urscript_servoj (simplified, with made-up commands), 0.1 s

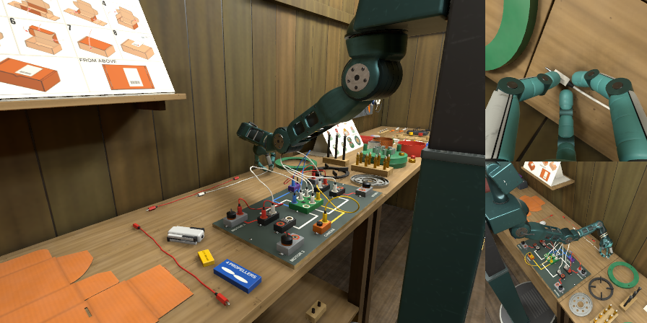R joints 12 50 47 -58 -86 -101, 610 -257 21, -2 -33 -94, 4 94 -33, 18, tips 0 -18 152, 15 9 152, -15 9 153. Torso joints 555. Base. Camera -174 690 396, 69 -68 -27, -71 -71 -3
servoj([0.2087, 0.8773, 0.8175, -1.0176, -1.4951, -1.7684])
rq_move(224)
set_thumb([0.000, -0.018, 0.152])
set_index([0.015, 0.009, 0.152])
set_middle([-0.015, 0.009, 0.153])
set_torso([0.555])
set_base([0.000, 0.000, 0.0000])

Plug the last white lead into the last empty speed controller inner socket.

servoj([0.2101, 0.8820, 0.7814, -1.0195, -1.4769, -1.7419])
set_middle([-0.015, 0.008, 0.152])
